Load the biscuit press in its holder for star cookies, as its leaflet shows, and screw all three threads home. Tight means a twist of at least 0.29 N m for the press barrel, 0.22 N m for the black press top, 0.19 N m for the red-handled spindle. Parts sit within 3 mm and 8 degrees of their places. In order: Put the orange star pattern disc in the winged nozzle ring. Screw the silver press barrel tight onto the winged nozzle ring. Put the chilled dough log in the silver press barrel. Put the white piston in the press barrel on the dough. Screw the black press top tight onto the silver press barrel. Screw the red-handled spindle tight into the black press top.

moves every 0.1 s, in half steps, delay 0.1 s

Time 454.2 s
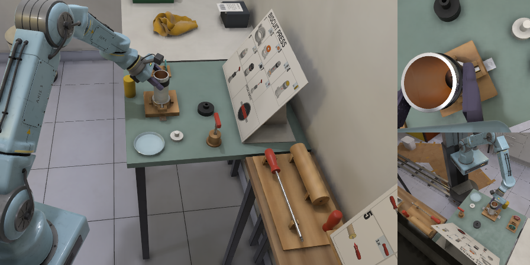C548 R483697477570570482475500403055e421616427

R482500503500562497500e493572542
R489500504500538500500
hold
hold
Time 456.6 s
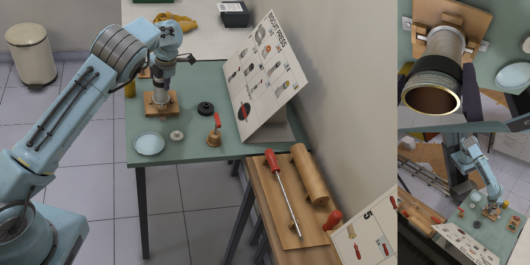C548 R486698478500600500564500423071e466615406

R500500503500500500473
hold
R499500501
R497500500500504500500
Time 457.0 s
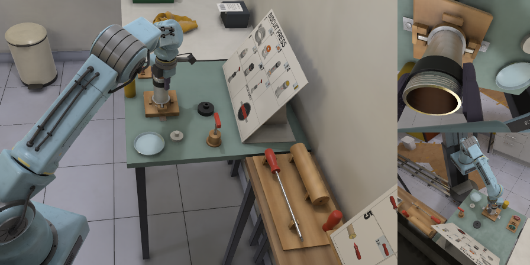C548 R486698479500600500564500423057e466615406

R494500498500524500500
R490500494500548500500
R484500494500572500500
R478500494500590500500
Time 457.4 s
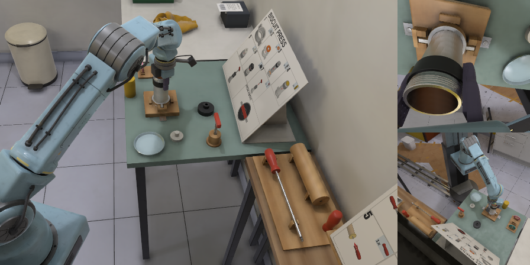C548 R485698478500600500549500413056e465614406

R476500497501598499500
R476500500500602500500
R476500506500604500500
R477500511500606500500
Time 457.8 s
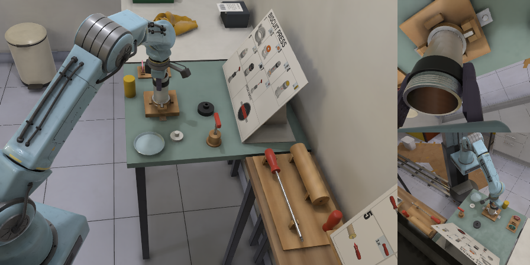C548 R480698477500600500480500402056e458610408

R480500517500608500500
R483498519500610500500
R487498523500614500500
R493498526500612500500
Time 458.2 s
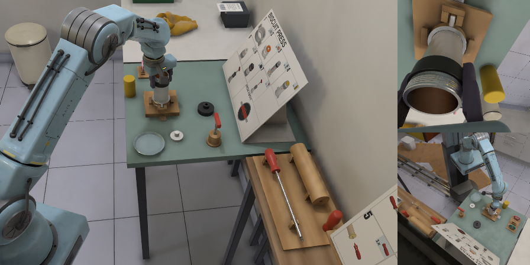C548 R475699481500600500410500457056e448611415

R499500528500614500500
R503500527500614497500
R510500525500616497500
R515498522501614499500
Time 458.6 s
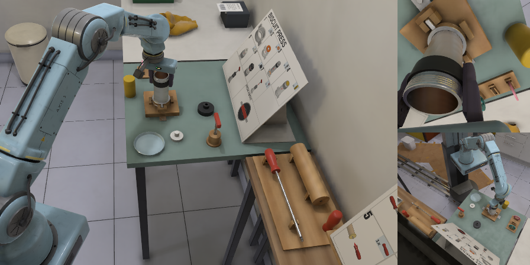C548 R475699487500600499408500540056e442615421

R520498520500614500500
R524500516500614500500
R526500510501614499500
R526498504501614499500
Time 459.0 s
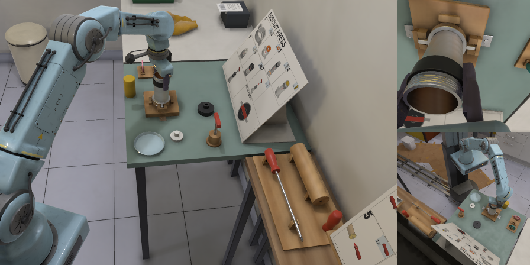C548 R480699491499600500470500595056e439621426

R527498500500614500500
R525500493500612500500
R523500486500614500500
R520500480500614500500
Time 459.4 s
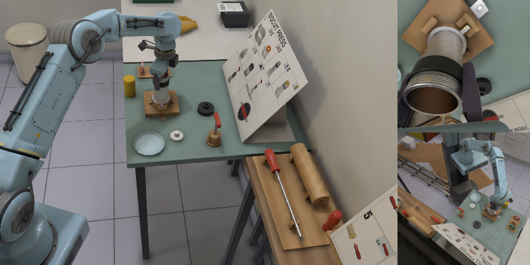C548 R485699490499600500543500590056e438625428

R516500479500612500500
R511498475500612500500
R505498473500614500500
R500498473500612500500
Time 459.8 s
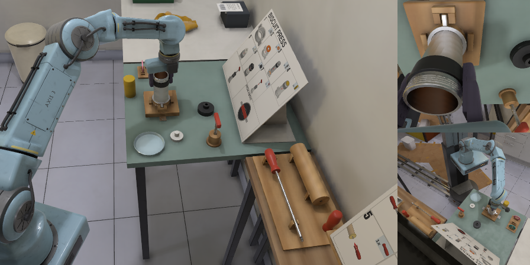C548 R488699486500600501596500526056e434626430

R494498473500612500500
R490498475500612500500
R486498480500602500500
R486498485501580499500
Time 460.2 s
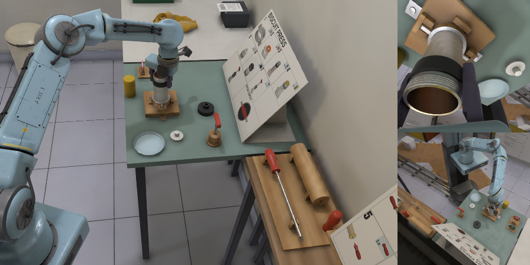C548 R487699480500600500578500437056e423627433

R491500492501552499500
R496500496500524500500
hold
hold
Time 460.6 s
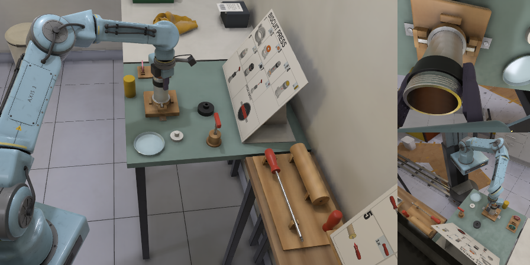C548 R485699478501600500553500415056e420628433

R503498497500500500516
R504498496500498500500
R505498494500496500500
R507500495500488500500
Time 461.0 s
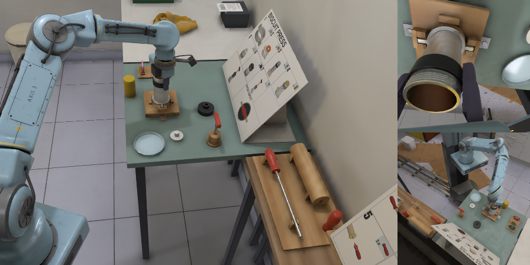C548 R486699478501600500554500416072e421628433

R511502502500468500500
R515502508500444500500
R517502517500418500500
R516500527499398501500
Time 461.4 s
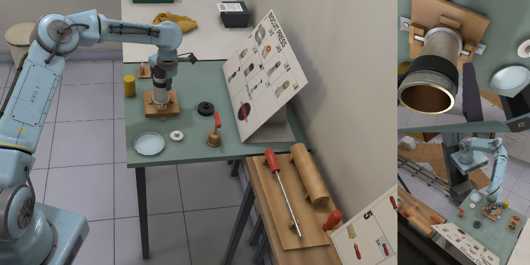C548 R489699478501600500578500437072e426626432

R512500532499392501500
R505500534500390500500
R498498533500390500500
R492500533500390500500
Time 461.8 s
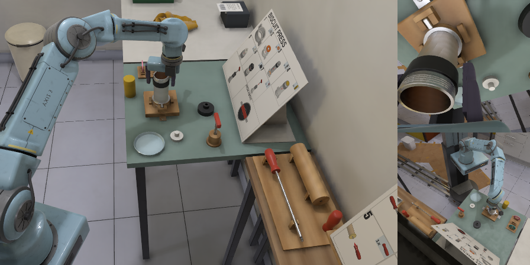C548 R490699485500600501599500513072e436626429

R485502529500390500500
R479502527500390500500
R474500520499390499500
R470500516499390499500
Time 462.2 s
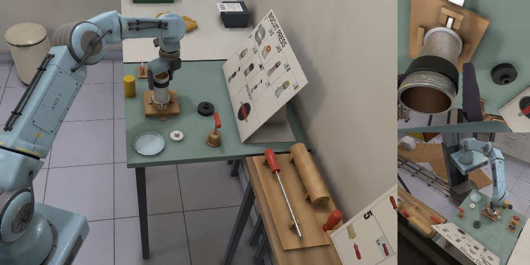C548 R488699491500600501566500575072e439627429

R468500509499390501500
R466500502499390501500
R467500495500390500500
R468500488500390500500
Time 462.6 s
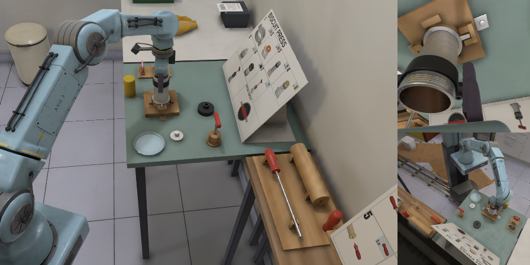C548 R481699493499600500489500599072e440624427

R473500482500392500500
R475500477497390500500
R480500471499390499500
R488500468500390500500
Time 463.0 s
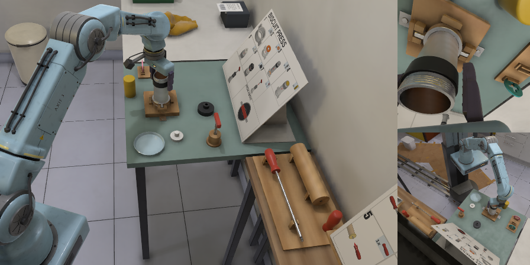C548 R475699489499600500419500558072e441617422

R495498466499392501500
R501500466499390501500
R507500468500390500500
R514500469500390500500
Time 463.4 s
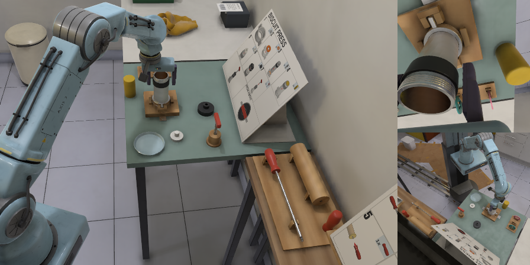C548 R473699482500600499402500480072e447611415

R521500473500390500500
R526502477500388500500
R527500484500392500500
R529500488499396501500
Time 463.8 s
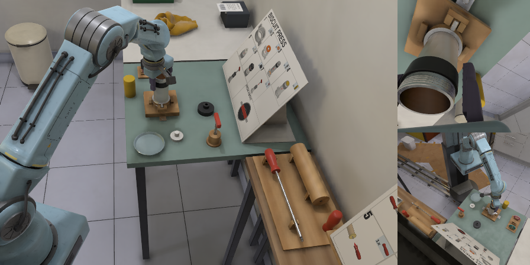C548 R478699476501600500458500409072e457609407

R528500495499406501500
R526502501500420500500
R515500508500446500500
R508500509500468500500
